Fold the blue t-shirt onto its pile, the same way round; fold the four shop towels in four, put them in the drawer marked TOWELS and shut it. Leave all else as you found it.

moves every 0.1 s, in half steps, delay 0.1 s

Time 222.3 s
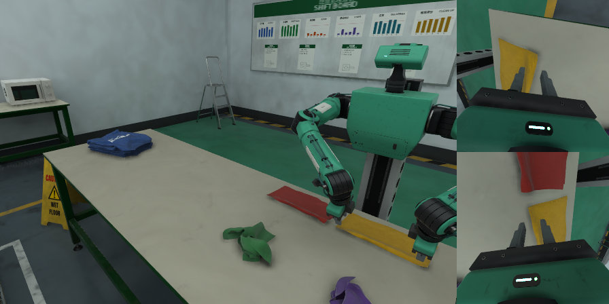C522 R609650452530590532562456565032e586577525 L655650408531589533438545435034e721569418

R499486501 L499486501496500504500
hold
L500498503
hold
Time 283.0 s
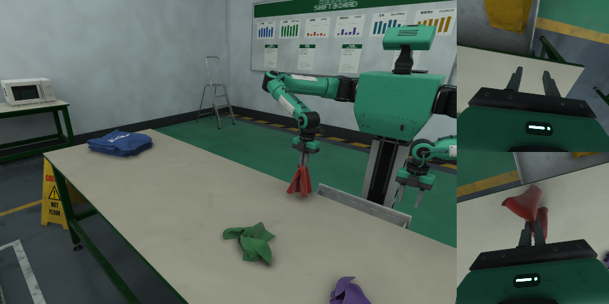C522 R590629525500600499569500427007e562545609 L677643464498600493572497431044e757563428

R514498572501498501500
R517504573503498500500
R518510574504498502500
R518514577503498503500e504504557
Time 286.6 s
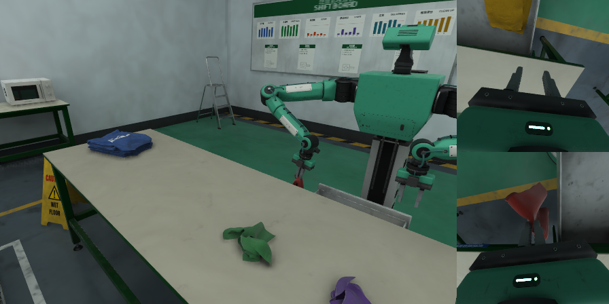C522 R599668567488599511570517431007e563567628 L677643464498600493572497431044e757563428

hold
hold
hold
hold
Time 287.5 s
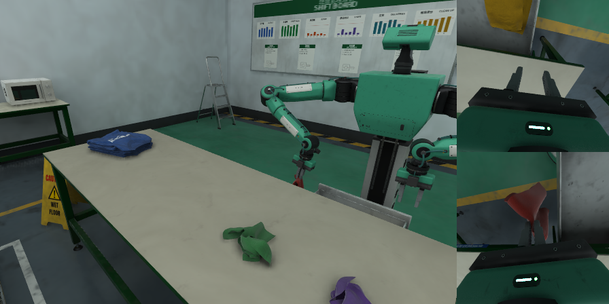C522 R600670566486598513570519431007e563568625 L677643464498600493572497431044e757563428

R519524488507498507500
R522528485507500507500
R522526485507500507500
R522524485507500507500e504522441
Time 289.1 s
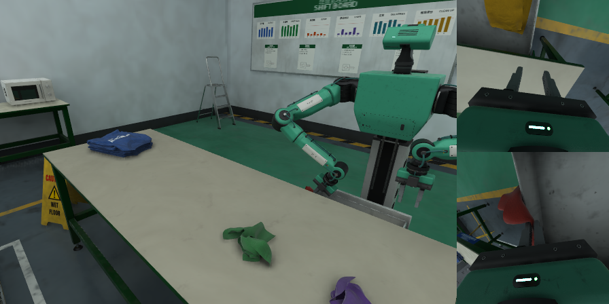C522 R618689549464586535562551440006e575591578 L677643464498600493572497431044e757563428

R520522483506500506500
R520524481506500506500
R520524481504500504500
R522524482504498504500
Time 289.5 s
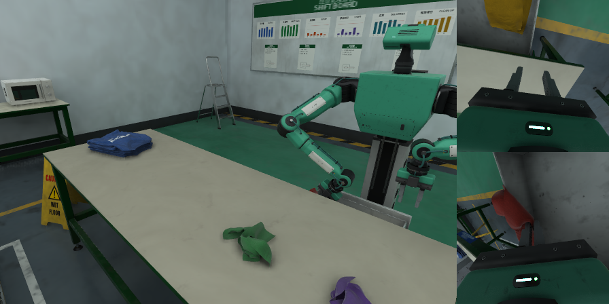C522 R622694545461583539560555442006e581597569 L677643464498600493572497431044e757563428

R520524483504498504500
R522524482503500506500
R520524481501500504500
R522524482503500503500
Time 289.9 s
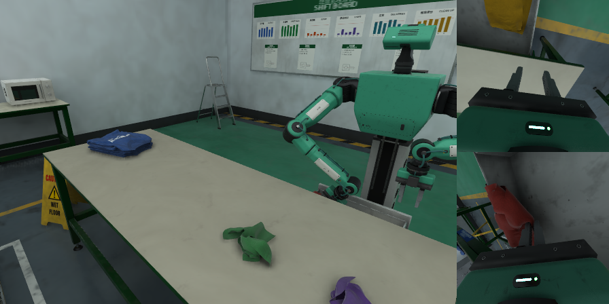C522 R627700541457581541558559444006e588602564 L677643464498600493572497431044e757563428

R520520481504500504500
R523518481504500504500e536518468
R523516478503500503500
R526514478501500501500
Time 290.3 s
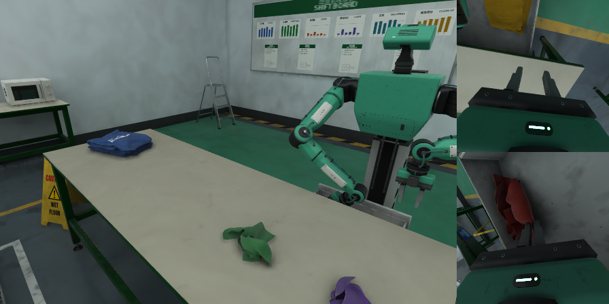C522 R631704536455578543556562445006e595606558 L677643464498600493572497431044e757563428

R527514477501500501500
R527510477501500504500
R526506475
R525504476
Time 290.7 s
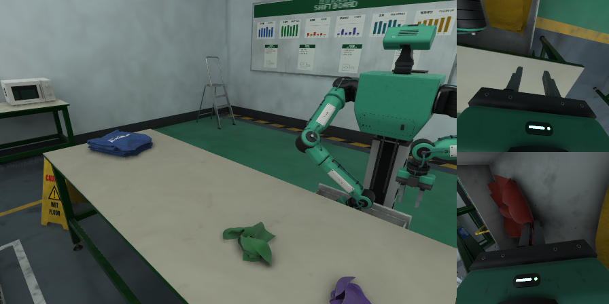C522 R637706531454577545554564446006e603610553 L677643464498600493572497431044e757563428

R522502479
R519500485
R513500490
R507500496
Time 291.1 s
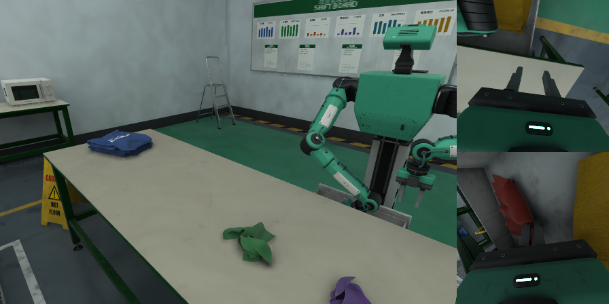C522 R641707527454577544555564446006e607612551 L677643464498600493572497431044e757563428

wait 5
R499498501
hold
hold
hold
R497488506497500497500e486486500
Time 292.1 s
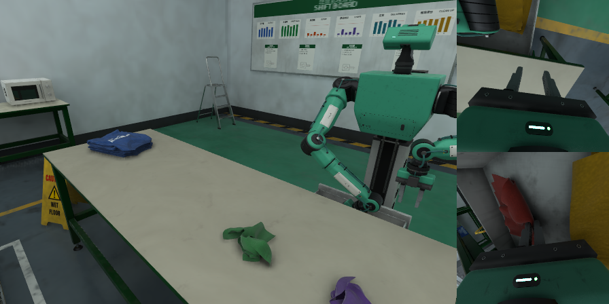C522 R641707527454577544555564446006e607612551 L677643464498600493572497431044e757563428

R494474508493500493500
R488460511488500487500
R485452517485500484500
R483446517485500484500
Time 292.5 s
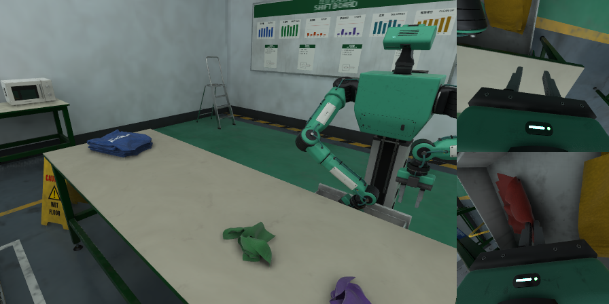C522 R639699529460584538560555441006e597605555 L677643464498600493572497431044e757563428

R485446517485500484500
R485446517485500484500e441456543
R485446519485500484500e444454545
R484446521485500484500
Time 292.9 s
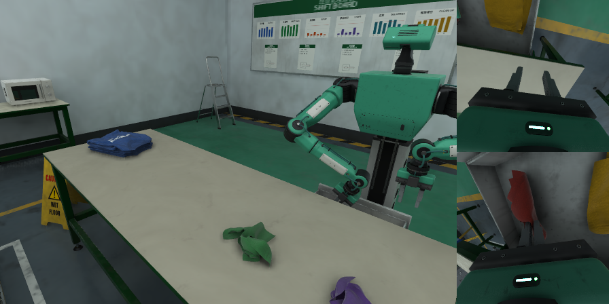C522 R636688532471592527566540436006e584596565 L677643464498600493572497431044e757563428

R485446522486500486500
R485446522488500484500
R485448522488500484500
R485448522486502486500
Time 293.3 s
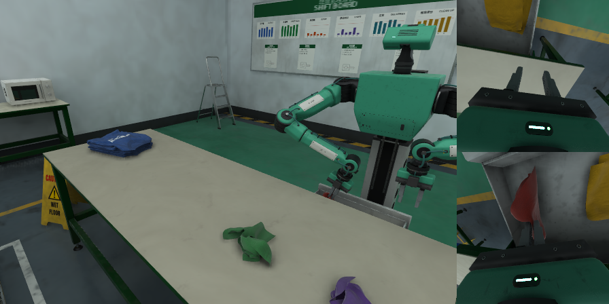C522 R632675537483597516570523432006e574588578 L677643464498600493572497431044e757563428

R485446522486502486500
R487444521488500487500e469460563
R485444519489500488500e473456559
R484444521490500490500
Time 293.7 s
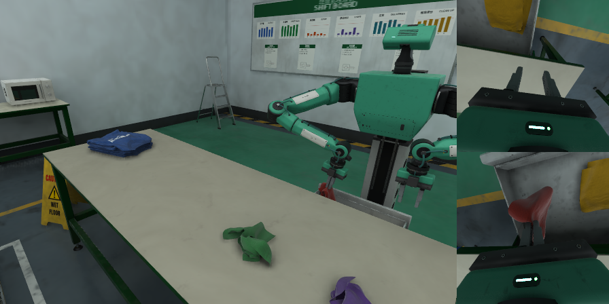C522 R629663541492599507571510431004e567579592 L677643464498600493572497431044e757563428

R485446522492500491500
R488450520492500491490
R490454515492500491500
R491464514494500494500
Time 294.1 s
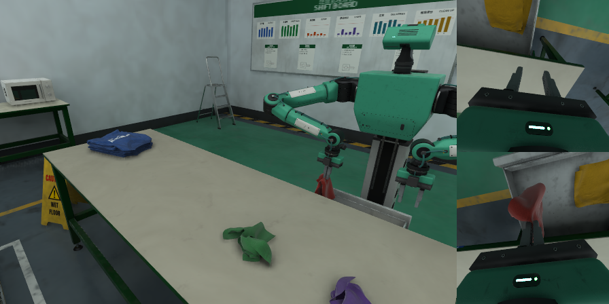C522 R626653545498600501572502430003e563573605 L677643464498600493572497431044e757563428

R494474511496500496500
R497486506
hold
R501498501
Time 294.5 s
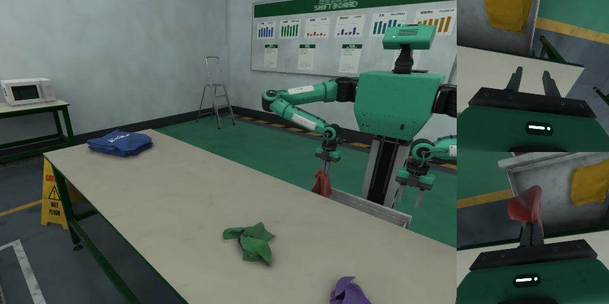C522 R625651546500600500572500430003e562571609 L677643464498600493572497431044e757563428

hold
hold
hold
hold
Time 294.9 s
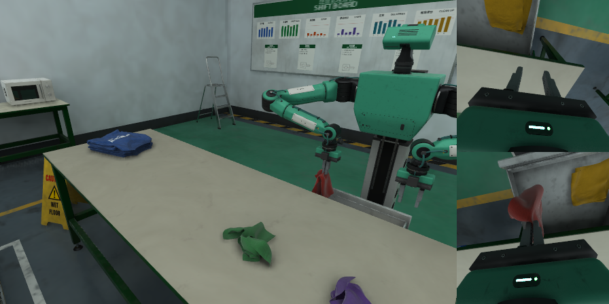C522 R626650546500600500572500430003e562571609 L677643464498600493572497431044e757563428

hold
hold
hold
hold
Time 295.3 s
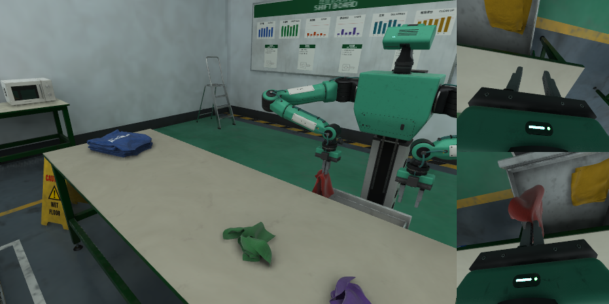C522 R626650546500600500572500430003e562571609 L677643464498600493572497431044e757563428

hold
hold
hold
hold
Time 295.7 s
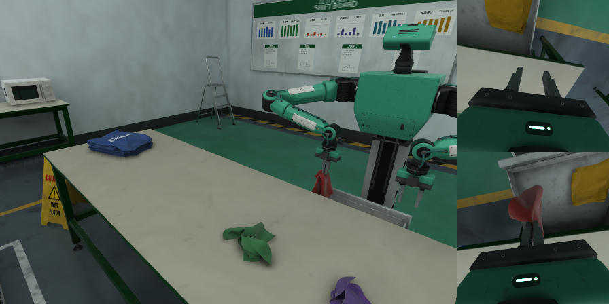C522 R626650546500600500572500430003e562571609 L677643464498600493572497431044e757563428

hold
hold
hold
hold
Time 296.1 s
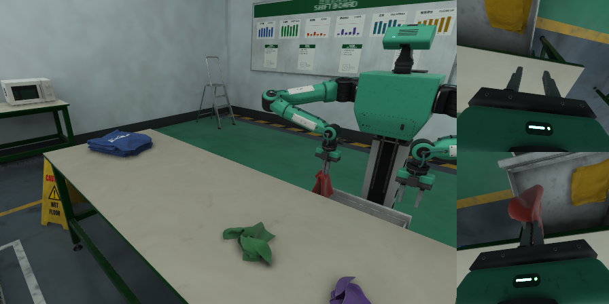C522 R626650546500600500572500430003e562571609 L677643464498600493572497431044e757563428

hold
R501492501499498499500 L497496500503506503500
R501484499499496499500 L492492500506514506500
R501476499500494500500 L486488500508520509500
R503472497500492500500e499478490 L482486498511526512500
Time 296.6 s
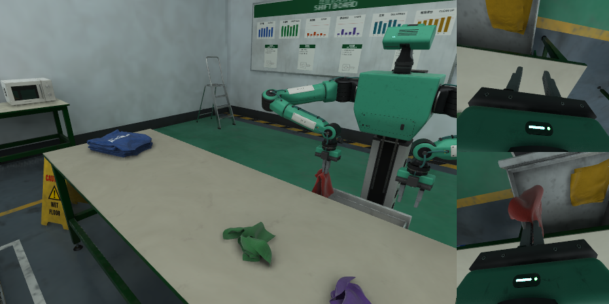C522 R626648546500600500574500432003e562569610 L675642464494600497566502425044e759563428

R502470496500492500500 L479486498512530513500
R502468496500490500500 L480486500512530513497
R502468496500490500500 L480486502512530513500
R502468496500492500500 L480486502512530513500
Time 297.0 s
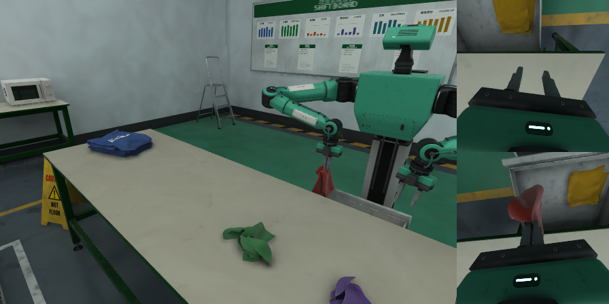C522 R626641545500600500578500437003e562564608 L670639463485598509547515413041e763563428

R502470496500492500500 L480486502514530512500
R503472494500490500500 L480488502514528512500
R502472493500490500500 L480488505512528513500
R503472494500490500500 L480488505512530513497e494504500
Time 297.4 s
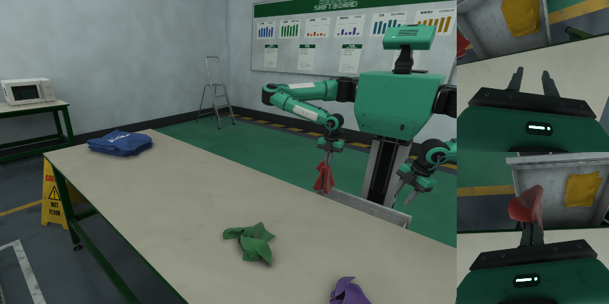C522 R626635543500600500582500443003e562561607 L666637463480595522526527407041e764564429

R502470496500492500500 L480486505512530513500e489502500
R500470494500492500500 L481488507512530513500
R502472493500492500500 L483490508512530513500
R502472493500490500500 L481492509514530512500
